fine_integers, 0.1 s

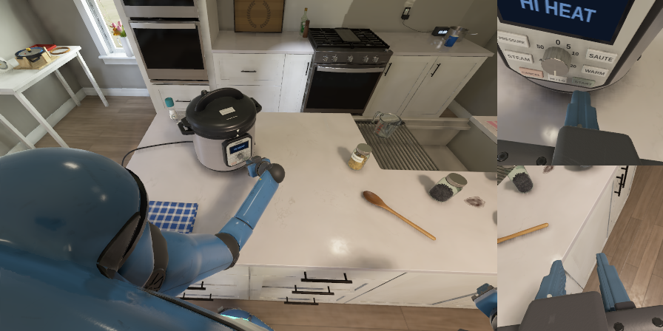R 481 -404 1144, 69 -32 -65, -42 -91 0, 40. L 643 380 1013, 40 73 -55, 88 -48 0, 0. Base. Head 32 48. Camera 98 43 1715, 57 35 -75, 53 -85 0
48097,-40407,114443,26319,-5874,12196,4045,64281,37985,101266,-20704,-12307,-11147,0,0,0,0,5578,8404

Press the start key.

48040,-40516,114430,26325,-5882,12206,4045,63154,35853,102031,-20686,-12301,-11163,1300,-17,-26,-5,5574,8403
